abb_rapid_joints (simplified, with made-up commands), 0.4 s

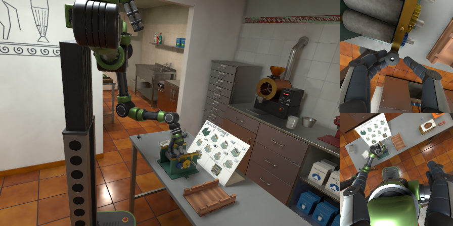R joints 90 102 135 -21 81 -12, 175 -249 1695, 43 0 -90, -2 -100 -1, 126, tips 0 -75 146, 12 74 147, -12 74 147. L joints -36 3 98 16 -64 157, 436 -77 997, -2 -1 -100, 55 -84 0, 33, tips 0 25 146, 12 -28 148, -12 -23 146. Torso joints 823. Base. Camera 165 -1133 1666, 18 92 -34, 98 -16 10
T_ROB_R: MoveAbsJ [89.6,101.7,135.4,-20.8,80.5,-12.3], v10, fine, tool0;
T_ROB_R: g_MoveTo 126.1;
T_ROB_R: Set_thumb [0.0,-74.9,145.6];
T_ROB_R: Set_index [11.5,73.6,146.7];
T_ROB_R: Set_middle [-11.5,73.6,146.7];
T_ROB_L: MoveAbsJ [-35.7,2.9,98.1,15.8,-64.2,157.4], v10, fine, tool0;
T_ROB_L: g_MoveTo 33.0;
T_ROB_L: Set_thumb [0.0,24.6,145.6];
T_ROB_L: Set_index [11.5,-27.8,147.5];
T_ROB_L: Set_middle [-11.5,-23.1,146.4];
Set_torso [822.6];
Set_base [0.0,0.0,0.0];

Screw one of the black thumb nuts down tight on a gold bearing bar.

T_ROB_R: MoveAbsJ [90.3,101.7,135.4,-20.4,80.4,-12.8], v30, fine, tool0;
T_ROB_L: MoveAbsJ [-35.9,1.3,99.7,15.4,-63.9,156.6], v30, fine, tool0;
T_ROB_L: g_MoveTo 26.5;
T_ROB_L: Set_thumb [0.0,18.4,145.6];
T_ROB_L: Set_index [11.5,-27.6,146.4];
T_ROB_L: Set_middle [-11.5,-22.8,146.7];
Set_base [0.8,0.1,0.1];
